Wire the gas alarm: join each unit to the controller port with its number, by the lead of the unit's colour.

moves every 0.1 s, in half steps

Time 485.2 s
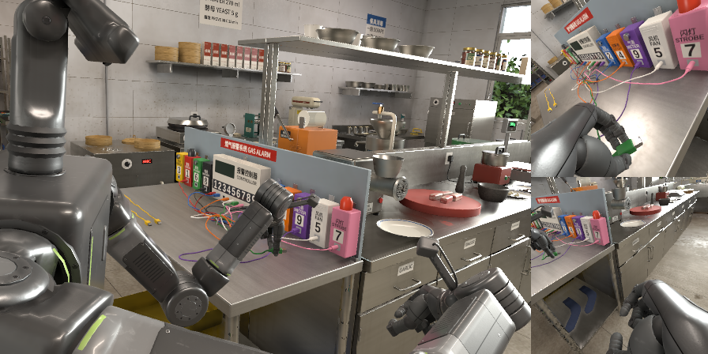C513 R562598417443574535552500585013t517527606i517567608m506543574r490540566l478539559e524568324 L512606517510598514522512403011t515466624i523440625m506440624r490457555l478458550e461615460

L489482514507444500500
L490484513506454502500
L493488510504466501500e532478492
L496492505502480501500t503473489e521486489
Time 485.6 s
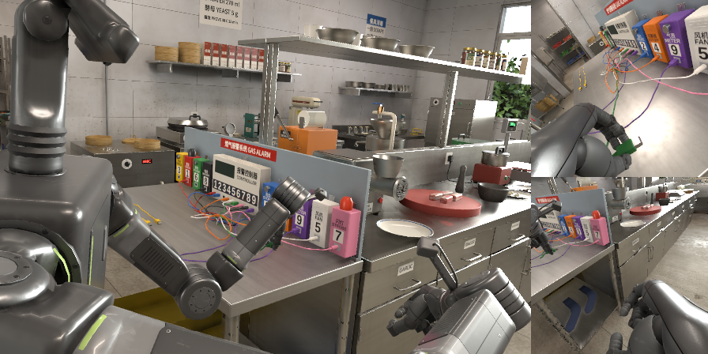C513 R562598417443574535552500585013t517527606i517567608m506543574r490540566l478539559e524568324 L510604520504598520551515415011t515466624i523440625m506440624r490457555l478458550e468610459

L497496500
hold
hold
hold
Le509498485
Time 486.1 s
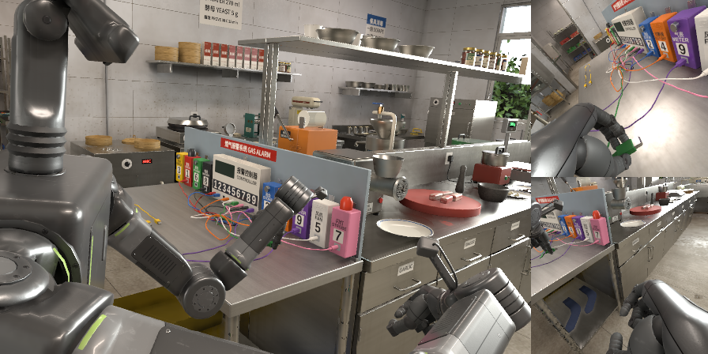C513 R562598417443574535552500585013t517527606i517567608m506543574r490540566l478539559e524568324 L510603521503598520554515417011t514466624i523440625m506440624r490457555l478458550e469609458

Le524494455
Le538488431
Le543480422
Le541472423
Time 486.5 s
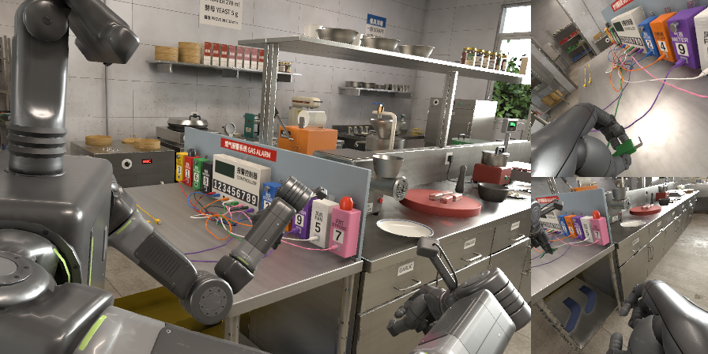C513 R562598417443574535552500585013t517527606i517567608m506543574r490540566l478539559e524568324 L510603521503598520554515417011t514466624i523440625m506440624r490457555l478458550e475607448

L498496499e541464423
Le542458426
Le538456434
Le525466454
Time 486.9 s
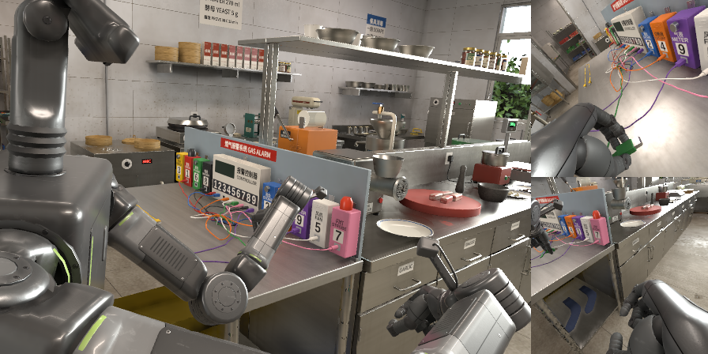C513 R562598417443574535552500585013t517527606i517567608m506543574r490540566l478539559e524568324 L510603521503598520554515417011t514466624i523440625m506440624r490457555l478458550e483600434

L498498499
hold
hold
hold
